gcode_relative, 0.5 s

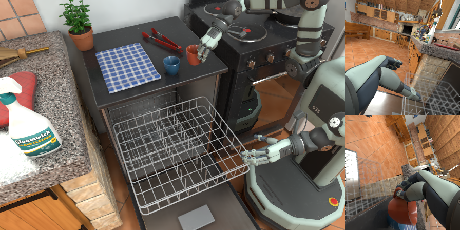R 470 -343 968, 33 -11 -94, 81 54 22, 0, tips 10 35 104, 18 46 106, 3 40 104, -9 36 47. L 483 21 868, 47 -77 -43, -87 -48 -10, 81, tips 13 10 103, 18 -89 104, 3 -89 105, -11 -90 102. Camera 867 339 1500, -24 -63 -74, -92 39 -3

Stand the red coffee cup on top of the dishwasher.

T1 G91 G1 X-38.7 Y-63.8 Z-30.5 A-0.8 B-1.0 C-1.0 S0.0
T1 M100 (thumb) 0.5 -1.1 1.1
T2 G91 G1 X0.2 Y-0.3 Z-0.1
